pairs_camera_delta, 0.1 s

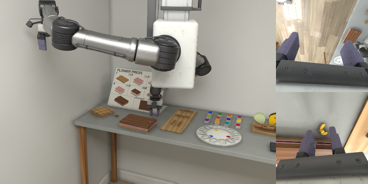R 111 148 1917, -1 95 30, 98 7 -20, 33. L -424 -225 1385, -4 93 37, 40 -32 86, 94. Base. Camera 774, 1 -95 -30

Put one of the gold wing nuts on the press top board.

R: position x=+0 y=+1 z=+0 rotation rx=+0.1 ry=-0.2 rz=+0.0 | L: position x=+0 y=+0 z=+0 | base forward=+0 left=+0 turn_left=+0.0
